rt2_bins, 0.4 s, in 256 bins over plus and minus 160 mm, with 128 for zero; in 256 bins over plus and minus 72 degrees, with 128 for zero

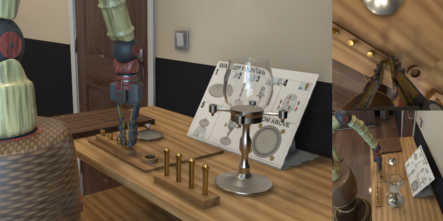R 364 299 56, 1 0 -100, 84 -55 0, 14. Camera 158 -968 446, 24 94 -23, 97 -25 0

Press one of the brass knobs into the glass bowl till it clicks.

0 146 115 165 128 128 129 255
